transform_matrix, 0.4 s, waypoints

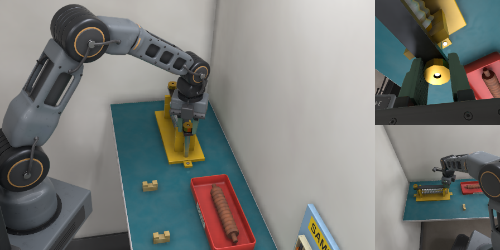R 444 -269 125, 0 0 -100, 18 -98 0, 29. Camera -534 -580 898, 76 24 -60, 35 -94 6
matrix: 0.984 0.176 0.002 0.444 0.176 -0.984 -0.002 -0.269 0.001 0.002 -1.000 0.125; gripper: 0.029

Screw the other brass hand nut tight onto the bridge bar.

matrix: 0.942 -0.336 0.001 0.445 -0.336 -0.942 -0.003 -0.269 0.002 0.002 -1.000 0.124; gripper: 0.042
